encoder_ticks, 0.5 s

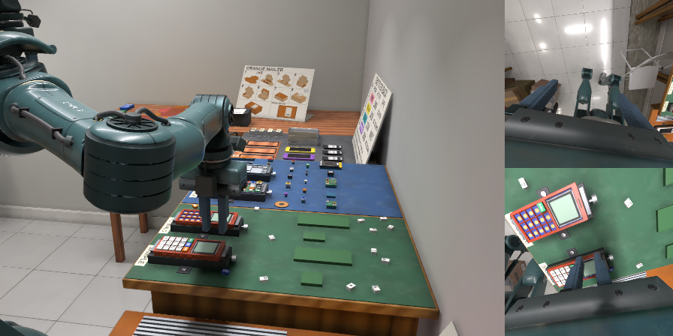R joints 103 112 -110 132 -98 87 9, 245 -432 58, 1 1 -100, 21 -98 -1, 20. L joints 122 49 -90 124 -58 98 -102, 313 162 269, 0 0 -100, 0 -100 0, 110. Torso joints 370. Base. Camera -349 -828 428, 83 44 -34, 47 -88 0
3221,3318,801,3549,931,3039,2152,20,3439,2601,1027,3464,1385,3158,890,110,370,0,0,2048

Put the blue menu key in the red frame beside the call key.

3195,3494,833,3535,907,3050,2016,20,3439,2601,1027,3465,1385,3158,890,110,370,0,0,2048
